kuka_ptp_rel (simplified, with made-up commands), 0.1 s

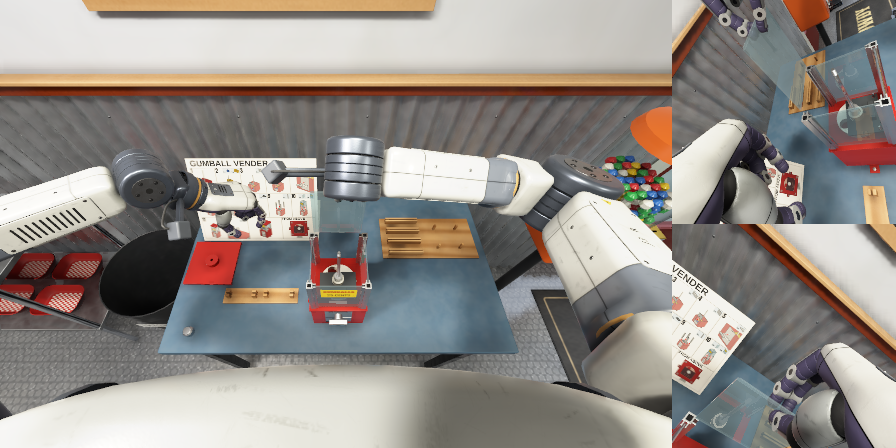R joints 70 22 -77 123 33 -105 86, 476 -5 448, 9 0 -100, 100 0 9, 0, tips 15 39 123, 24 53 125, 6 53 125, -10 43 56, -22 42 51. L joints 60 68 -75 121 80 -49 -10, 445 192 369, -1 0 -100, -50 87 0, 20, tips 15 -23 124, 15 -71 125, 6 -44 74, -10 -40 66, -21 -39 59. Torso joints 944. Base. Head 0 56. Camera 121 1 864, 56 0 -83, 0 -100 0

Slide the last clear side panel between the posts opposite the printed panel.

R: PTP_REL {A1 -0.02, A2 -0.05, A3 -0.04, A4 -0.07, A5 -0.06, A6 0.02, A7 -0.01}
L: PTP_REL {A1 -0.02, A2 0.07, A3 0.00, A4 0.00, A5 0.07, A6 0.05, A7 -0.09}
